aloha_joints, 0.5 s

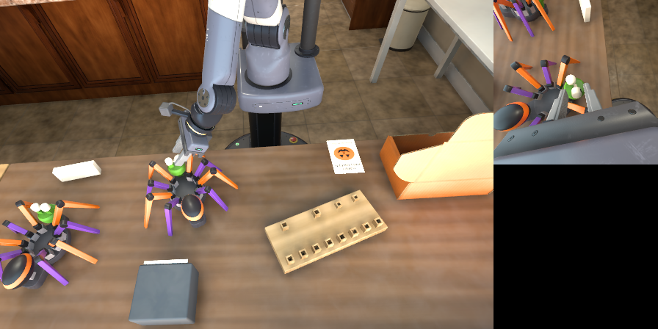R joints 23 36 109 -65 36 107, 399 -273 105, 3 -59 -80, -97 -22 12, 32. Torso joints 511. Base. Camera 876 -65 687, -59 -3 -80, 4 100 -7
[0.403, 0.633, 1.899, -1.140, 0.625, 1.874, 0.30, 0.511, 0.000, 0.000, 0.000]

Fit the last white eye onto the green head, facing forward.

[0.403, 0.643, 1.901, -1.155, 0.620, 1.893, 0.00, 0.511, 0.000, 0.000, 0.000]
